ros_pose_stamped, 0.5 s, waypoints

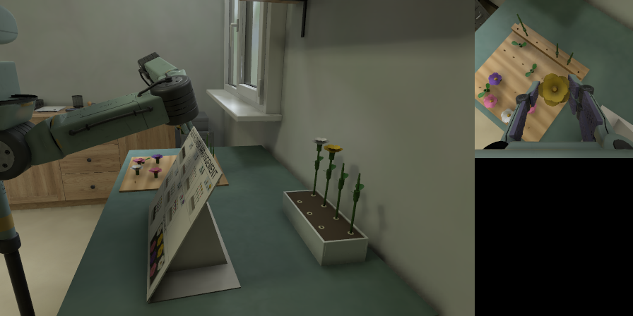R 600 436 222, 38 28 -88, 60 -80 0, 49. Base. Camera 565 -708 465, 20 93 -31, 98 -21 2
pose: {position: {x: 0.6001, y: 0.4356, z: 0.2225}, orientation: {x: -0.921, y: -0.304, z: -0.230, w: 0.078}}
gripper: {position: 0.0485}
base: {forward: 0.0000, left: 0.0000, turn_left: 0.000}

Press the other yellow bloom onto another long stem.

pose: {position: {x: 0.6944, y: 0.3028, z: 0.2721}, orientation: {x: -0.965, y: -0.100, z: -0.241, w: 0.024}}
gripper: {position: 0.0393}
base: {forward: 0.0000, left: 0.0002, turn_left: 0.000}
